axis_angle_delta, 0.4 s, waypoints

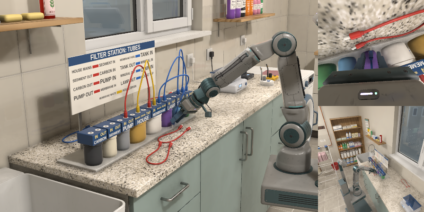R 578 62 947, 71 4 -71, 18 96 23, 34. Base. Camera 5 1840 1523, 33 -91 -26, -94 -34 -2

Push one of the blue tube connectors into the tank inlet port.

position: 0.0 0.0 0.0; rotation: -0.67 -0.58 0.46 0.1; gripper: 0.2
